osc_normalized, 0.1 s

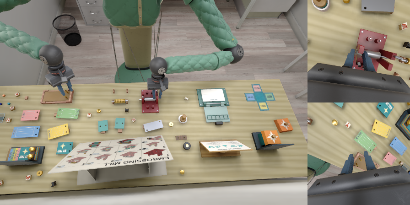R 587 -342 949, 30 -6 -95, 71 -66 26, 31. L 585 130 855, 31 0 -95, 0 -100 0, 25. Base. Camera 1026 57 1722, -42 5 -91, 5 100 4

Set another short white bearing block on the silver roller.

[0.000, 0.000, 0.000, 0.000, 0.000, 0.000, 0.43, 0.000, 0.001, 0.062, 0.002, 0.003, 0.000, 0.41, 0.000, 0.000, 0.000]
